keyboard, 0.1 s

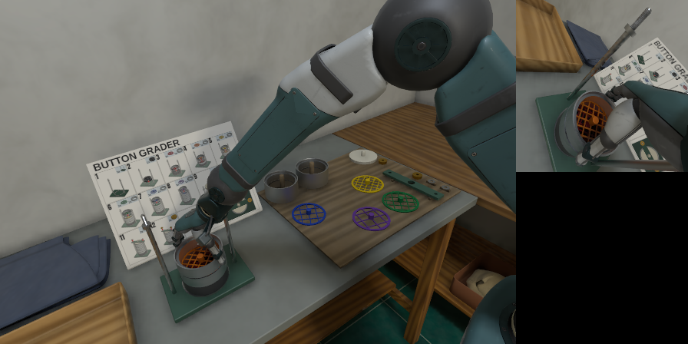R -192 485 474, 0 100 0, -87 0 48, 96, tips 15 -16 122, 21 108 122, 4 107 125. Base. Camera 586, -6 51 86, 99 11 0

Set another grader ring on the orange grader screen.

> x3 thumb 0 -9 -1 index 1 6 -1 middle -1 4 0
